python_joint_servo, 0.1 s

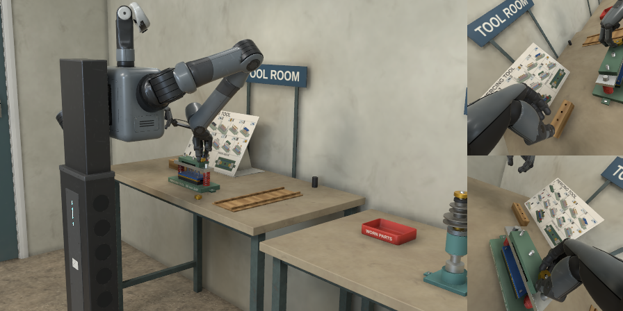R joints 108 46 -128 136 19 -47 117, 398 32 932, 0 1 -100, 84 55 1, 18, tips 18 30 123, 25 62 123, 6 67 124, -14 43 56. L joints -16 54 26 131 73 -81 -8, 437 388 1015, 0 0 -100, -89 46 0, 18, tips 17 -29 124, 25 -64 125, 6 -64 125, -13 -40 67. Torso joints 686. Base. Camera -892 -1735 1393, 63 75 -20, 77 -64 1
right.servo_j([1.887, 0.794, -2.235, 2.382, 0.330, -0.817, 2.041])
right.gripper.move(0.018)
right.move_thumb(0.018, 0.030, 0.123)
right.move_index(0.025, 0.062, 0.123)
right.move_middle(0.006, 0.067, 0.124)
right.move_ring(-0.014, 0.043, 0.056)
left.servo_j([-0.271, 0.934, 0.454, 2.294, 1.267, -1.411, -0.146])
left.gripper.move(0.018)
left.move_thumb(0.017, -0.029, 0.124)
left.move_index(0.025, -0.064, 0.125)
left.move_middle(0.006, -0.064, 0.125)
left.move_ring(-0.013, -0.040, 0.067)
torso.move(0.686)
base.move(0.000, 0.000, 0.000)

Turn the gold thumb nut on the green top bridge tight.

right.servo_j([1.887, 0.796, -2.236, 2.380, 0.335, -0.821, 2.044])
right.gripper.move(0.004)
right.move_thumb(0.019, 0.036, 0.122)
right.move_index(0.025, 0.060, 0.123)
right.move_middle(0.006, 0.064, 0.123)
right.move_ring(-0.013, 0.042, 0.056)
left.servo_j([-0.270, 0.935, 0.452, 2.294, 1.265, -1.411, -0.144])
